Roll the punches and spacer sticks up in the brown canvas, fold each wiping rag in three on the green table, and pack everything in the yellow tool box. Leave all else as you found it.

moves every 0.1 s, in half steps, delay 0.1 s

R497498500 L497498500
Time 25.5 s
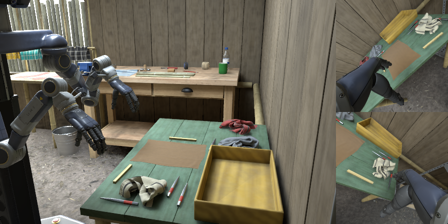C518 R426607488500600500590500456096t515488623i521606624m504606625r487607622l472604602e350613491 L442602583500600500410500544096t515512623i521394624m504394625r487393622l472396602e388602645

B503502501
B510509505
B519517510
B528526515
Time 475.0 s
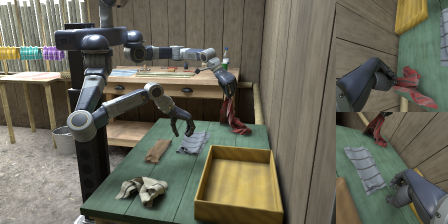C518 R510620544503600504597496525026t515526624i521567625m504567625r487568621l472570609e417593499 L575597618532594514460499592000t515462625i521449626m504451626r488453621l472451609e512552704

L499438472496514517500
L498440470496516520500
L496440469496518520500
L496440469496518520500
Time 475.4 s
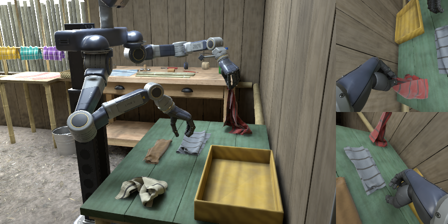C518 R510620544503600504597496525026t515526624i521567625m504568625r487568621l472570609e417593499 L575584611521597509471497596000t515462625i521449626m504451626r488453621l472451609e516546697

L498440470496518520500
L499442469496518520500e524474442
L498440467496518520500e521470439
L496440469495518518500e522472433
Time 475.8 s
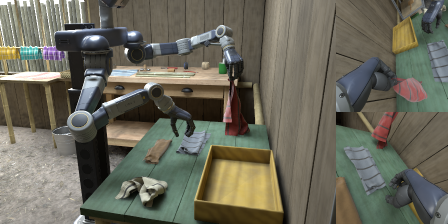C518 R510620544503600504597496525026t515526624i521567625m504567625r487568621l472570609e417593499 L575570603505600503487498599000t516462625i521449626m504451626r488453621l472451609e522540683

L498442470496518517500e516470430
L498450473498516515500
L496456477496512514500
L497474487498508510500
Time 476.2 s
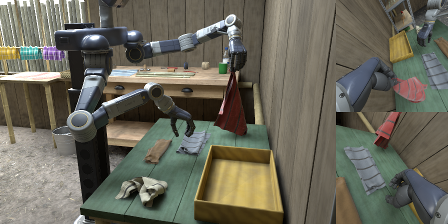C518 R510620544503600504597496525026t515526624i521567625m504567625r487568621l472570609e417593499 L574559597493600500499500600000t516462625i521449626m504451626r488453621l472451609e525534669

L497486497
L498496501
hold
hold
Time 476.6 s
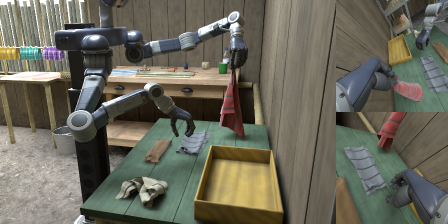C518 R510620544503600504597496525026t515526624i521567625m504567625r487568621l472570609e417593499 L574557596491600500501500600000t516462625i521449626m504451626r488453621l472451609e525533667

hold
hold
hold
hold
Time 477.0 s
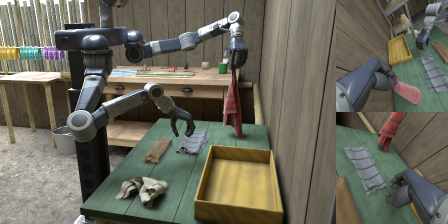C518 R510620544503600504597496525026t515526624i521567625m504567625r487568621l472570609e417593499 L574557596492600500501500600000t516462625i521449626m504451626r488453621l472451609e525533667

hold
hold
hold
hold
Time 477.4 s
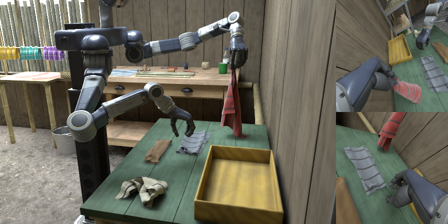C518 R510620544503600504597496525026t515526624i521567625m504567625r487568621l472570609e417593499 L574557596492600500501500600000t516462625i521449626m504451626r488453621l472451609e525533667

hold
hold
hold
hold
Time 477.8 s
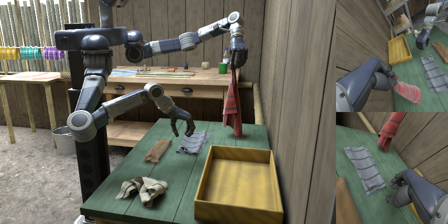C518 R510620544503600504597496525026t515526624i521567625m504567625r487568621l472570609e417593499 L574557596492600500501500600000t516462625i521449626m504451626r488453621l472451609e525533667

hold
hold
hold
hold
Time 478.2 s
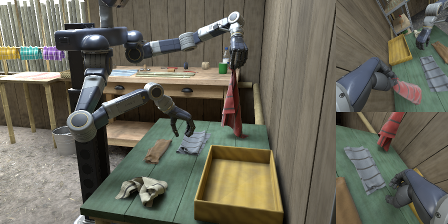C518 R510620544503600504597496525026t515526624i521567625m504567625r487568621l472570609e417593499 L574557596492600500501500600000t516462625i521449626m504451626r488453621l472451609e525533667

hold
hold
hold
hold
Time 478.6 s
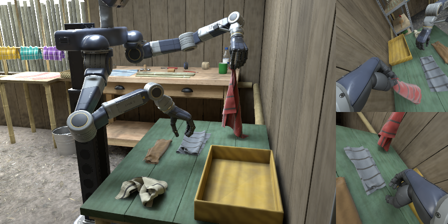C518 R510620544503600504597496525026t515526624i521567625m504567625r487568621l472570609e417593499 L574557596492600500501500600000t516462625i521449626m504451626r488453621l472451609e525533667

hold
hold
hold
hold
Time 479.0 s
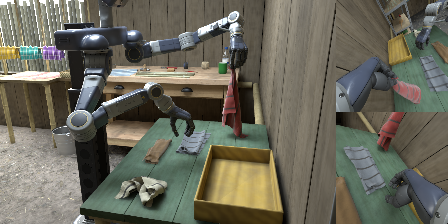C518 R510620544503600504597496525026t515526624i521567625m504567625r487568621l472570609e417593499 L574557596492600500501500600000t516462625i521449626m504451626r488453621l472451609e525533667

hold
hold
hold
hold
hold
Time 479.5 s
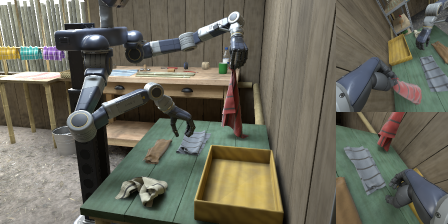C518 R510620544503600504597496525026t515526624i521567625m504567625r487568621l472570609e417593499 L574557596492600500501500600000t516462625i521449626m504451626r488453621l472451609e525533667

hold
hold
hold
hold
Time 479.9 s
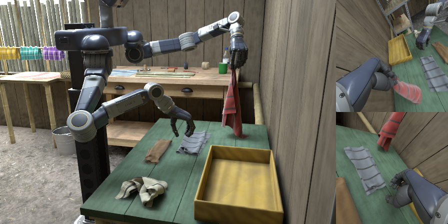C518 R510620544503600504597496525026t515526624i521567625m504567625r487568621l472570609e417593499 L574557596492600500501500600000t516462625i521449626m504451626r488453621l472451609e525533667

hold
hold
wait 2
R500498503t500499500i500501500m500501500r500501500l500501500 L496498501
R504496505 L496498501500502500500
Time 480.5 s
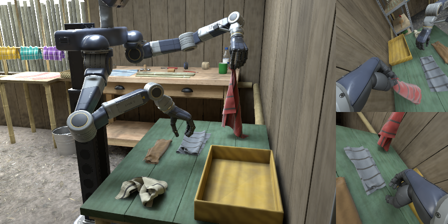C518 R510620544503600504597496525026t515526624i521567625m504567625r487568621l472570609e417593499 L574557596492600500501500600000t516462625i521449626m504451626r488453621l472451609e525533667

R515490508 L497496503502506499500
R525484513 L497496503505510496500
R534480518 L496496501508514493500
R541478523 L496496501508518493500
